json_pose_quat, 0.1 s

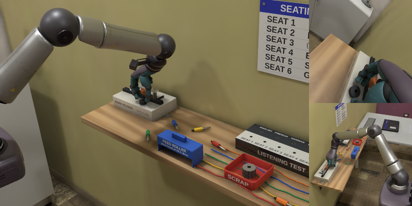R 609 -26 75, 0 0 -100, -4 100 0, 33, tips 15 23 124, 24 71 125, 6 71 125, -10 40 66, -22 39 59. Base. Camera -115 -1101 701, 52 72 -45, 79 -61 -8
{"arm": {"position": [0.609, -0.026, 0.075], "rotation": [0.001, 0.021, -1.000, 0.000], "gripper": 0.033, "thumb": [0.015, 0.023, 0.124], "index": [0.024, 0.071, 0.125], "middle": [0.006, 0.071, 0.125], "ring": [-0.010, 0.040, 0.066], "little": [-0.022, 0.039, 0.059]}, "base": [0.000, 0.000, 0.000]}

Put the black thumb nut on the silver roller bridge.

{"arm": {"position": [0.609, -0.026, 0.063], "thumb": [0.015, 0.022, 0.124], "middle": [0.006, 0.072, 0.125], "little": [-0.021, 0.039, 0.059]}}
